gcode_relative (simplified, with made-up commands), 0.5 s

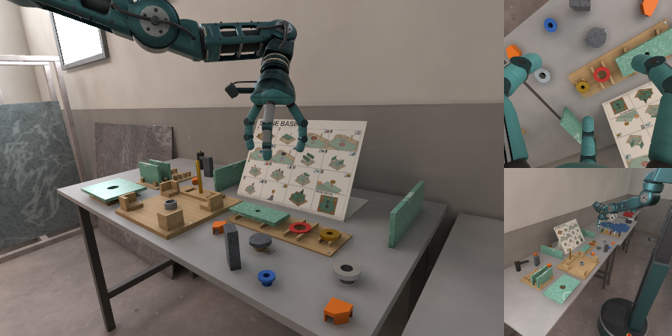R 464 -360 254, -6 4 -100, 92 39 -4, 115, tips 0 -68 153, 56 32 153, -56 32 153. Base. Camera -74 -698 383, 78 57 -26, 58 -81 -7

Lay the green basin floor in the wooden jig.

G91 G1 X32.8 Y131.3 Z-38.3 A4.2 B-1.3 C34.4 S91.7
M100 (thumb) 0.0 7.0 0.1
M100 (index) -9.8 -5.9 -1.0
M100 (middle) 9.8 -5.8 -1.0
